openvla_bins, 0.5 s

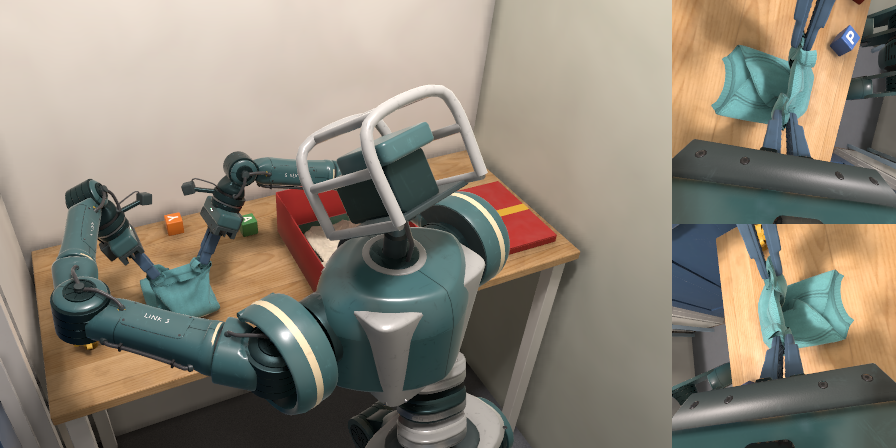R -283 71 1399, -41 89 21, -44 -39 81, 5. L -383 98 1361, 43 70 57, 43 39 -81, 8. Base. Camera 1033, 2 -79 -61

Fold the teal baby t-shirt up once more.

117 134 159 128 129 127 15 117 135 159 127 129 127 16 128 128 128
